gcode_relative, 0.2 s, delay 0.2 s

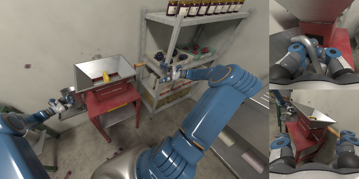R 432 -449 985, 62 78 -7, 76 -58 31, 115, tips 0 -72 116, 15 70 117, -15 70 117. L 619 191 832, 45 -89 -12, -89 -45 0, 0, tips 0 4 109, 17 0 113, -17 -2 111. Camera 52 -37 1361, 62 -32 -72, -46 -89 0

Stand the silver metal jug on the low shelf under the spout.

T2 G91 G1 X1.7 Y2.0 Z1.7 A-0.3 B-1.5 C0.0 S0.0
T2 M100 (thumb) 0.0 1.8 2.9
T2 M100 (index) -0.4 -1.3 2.3
T2 M100 (middle) 0.4 -2.0 2.3
